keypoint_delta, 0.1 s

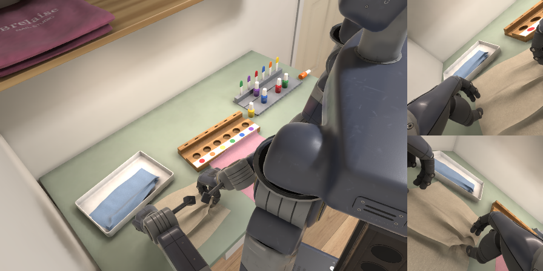R -52 860 584, -4 100 -1, -67 -2 75, 30, tips 15 24 125, 24 68 126, 6 69 125, -10 41 64, -21 40 58. L -212 854 473, 1 100 4, 64 2 -77, 21, tips 15 -29 124, 24 -65 125, 6 -65 126, -10 -40 66, -21 -39 60. Base. Camera 895, -6 70 71, 100 8 0

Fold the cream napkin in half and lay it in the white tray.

R499494501520500476478498523t500484500i500518500m500516500r500500501l500500502 L500500500502501497497500504t500501500i500500500m500500500r500500500l500500500 B500500500
